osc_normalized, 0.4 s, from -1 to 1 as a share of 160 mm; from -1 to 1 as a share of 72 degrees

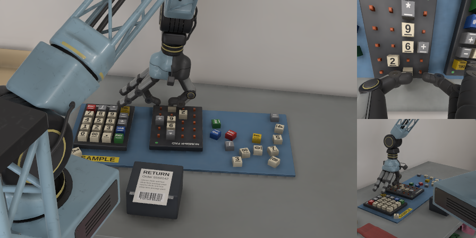R 753 63 42, -4 9 -100, -39 92 9, 20, tips 0 -21 153, 30 122 160, 0 23 160, -30 121 160. Camera -520 -524 998, 75 32 -58, 41 -91 3

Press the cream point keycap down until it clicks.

[0.053, -0.133, 0.166, 0.000, 0.000, 0.000, 0.49, 0.000, -0.030, 0.008, 0.000, -0.006, 0.006, 0.000, 0.000, 0.000, 0.000, -0.003, 0.001]
